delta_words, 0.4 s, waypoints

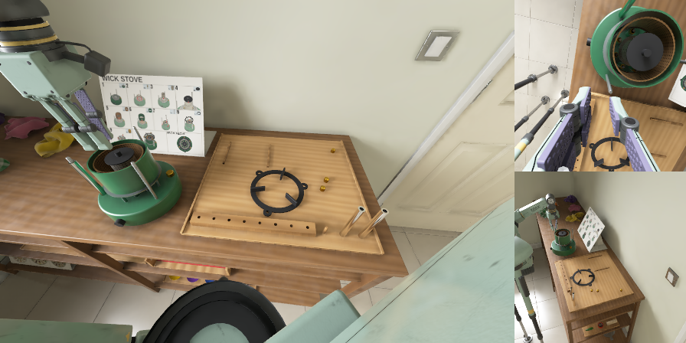R -310 206 295, -2 100 0, -11 0 99, 23. Base. Head -28 46. Camera 507, 0 72 69, 100 0 0

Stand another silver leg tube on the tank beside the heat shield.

R right 146 down 25 near 21 cw 2 tipright 1 B500500500
